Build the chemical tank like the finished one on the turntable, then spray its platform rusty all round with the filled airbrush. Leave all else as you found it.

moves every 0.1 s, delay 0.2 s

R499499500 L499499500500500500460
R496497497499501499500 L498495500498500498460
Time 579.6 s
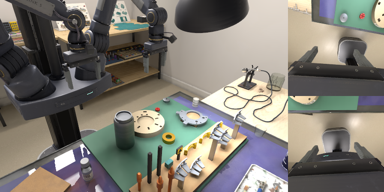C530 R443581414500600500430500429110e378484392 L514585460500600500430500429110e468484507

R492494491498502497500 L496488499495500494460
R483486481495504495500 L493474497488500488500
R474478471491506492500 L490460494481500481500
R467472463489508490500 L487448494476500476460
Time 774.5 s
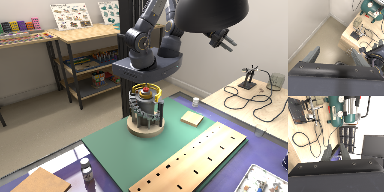C530 R627575504560536428524407473026e541500535 L620530576554583484471500404096e543503645

R546532535493499493500
R546532532493499494500
R544532527493499494500
R538530512495499496500
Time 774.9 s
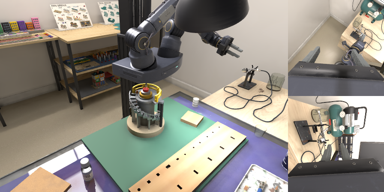C530 R646588518563522426515402484026e555525547 L620530576554583484471500404096e543503645

R532528497497499497500
R523520487
R515514486
R507506491
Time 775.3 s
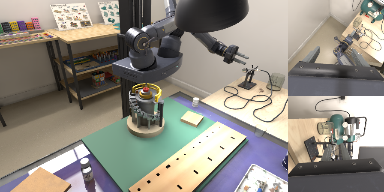C530 R661600522564514425510401490026e563547546 L620530576554583484471500404096e543503645

R502501496
hold
hold
hold
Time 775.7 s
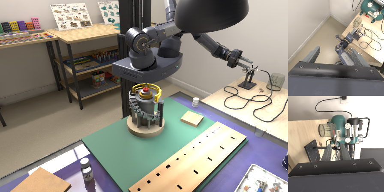C530 R664603519565514425510401490026e565549545 L620530576554583484471500404096e543503645

R499499499
R501500497500501500500
R505501493
R509502488500502500500
R512502484
R512502484
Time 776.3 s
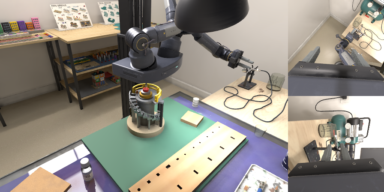C530 R666604516563514424510401490026e566552543 L620530576554583484471500404096e543503645

R510501486
R507500490
hold
hold
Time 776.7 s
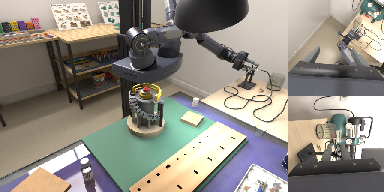C530 R671605511563514424510401490026e569556539 L620530575554583484471500404096e543503645

hold
R499499500500500500474
hold
hold
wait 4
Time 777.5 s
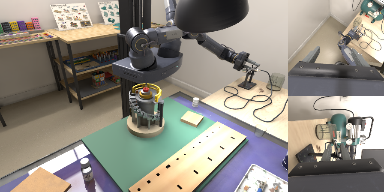C530 R671605511563514424510401490026e569557538 L620530575554583484471500404096e543503645

hold
hold
hold
hold
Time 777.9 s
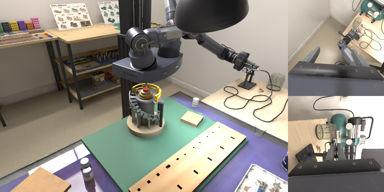C530 R671605511563514424510401490009e569557538 L620530576554583484471500404096e543503645

hold
R499490500
R498481499
R498471499
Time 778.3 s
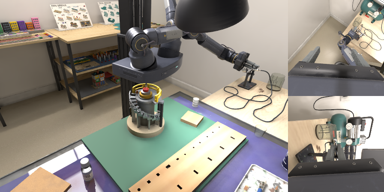C530 R671605511563514424510401490009e569556538 L620530576554583484471500404096e543503645

R495467497
R485465489
R474464479
R465465472
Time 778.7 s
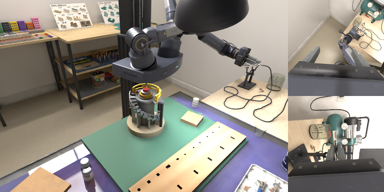C530 R670594510563514424510401490009e566543539 L620530575554583484471500404096e543503645

R460464468
R458466468502501499500
R455466467506502499500e470446486
R453465468511504498500e466444478
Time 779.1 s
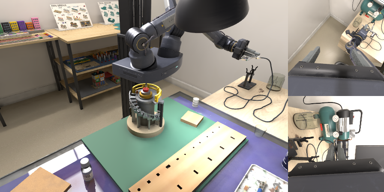C530 R656580498564514424510401489009e556520539 L620530575554583484471500404096e543503645

R450464469515505497500 L498499498
R448462470517505497500 L495499492499501502500
R448463471518505497500 L490500482497502504500
R449464472519506497500 L482500466494504508500
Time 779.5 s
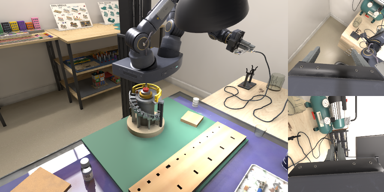C530 R637566486561525425505404473009e540497528 L620530575553583483471500404096e544503644

R449464472519506496500 L475500452492506511500
R449463471519505496500 L470500441490508514500
R449463471519505496500 L468500437489509515500
R450463472519505497500 L467500437489509515500e527484479
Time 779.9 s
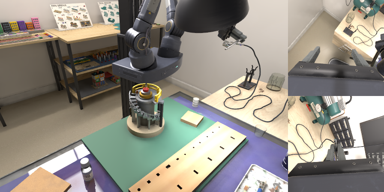C530 R617551474557542429498414448009e515481509 L613530560541587473465487407096e550497639

R449462472519506497500 L467499436489509515500
R448465470520505496500 L466499435488508515500
R448469468519503495500 L467498436488508515500
R448475465519501493500 L467498438489508515500
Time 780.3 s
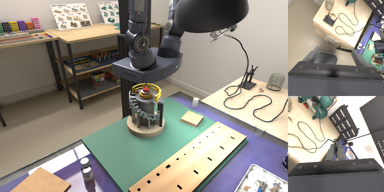C530 R596537463555557439490432427009e486479490 L600530534518588456460466415096e560490629

R449481462518499492500 L467498438489508515500
R450488459517497491500e435535472 L466499439488506515500
R451494458516496489500e439541474 L465499440487504516500
R453501457515494487500e443548473 L463500441487501515500
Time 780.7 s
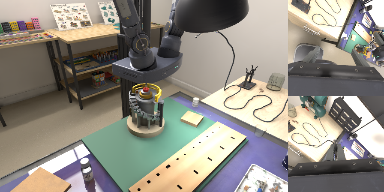C530 R576528448561565456484455412009e458490476 L587530508495581442461445426096e568484615

R455506455514493487500e449555472 L463500442487499515500
R456510454513492486500e455564469 L461501443487496515500
R456511454513492486500e462572468 L461502443487494516500
R457511455513492486500 L459503446487491515500
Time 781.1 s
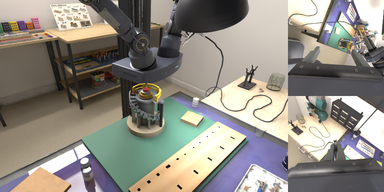C530 R557529430576561476487478403009e436512464 L572530484478567429474426438096e573481600

R456512455513492486500 L459504447488489515500
R458512457512492486500 L458504449488488515500
R460510460511493487500 L458504449487488516500
R471507470508495490500 L459504450487487516500
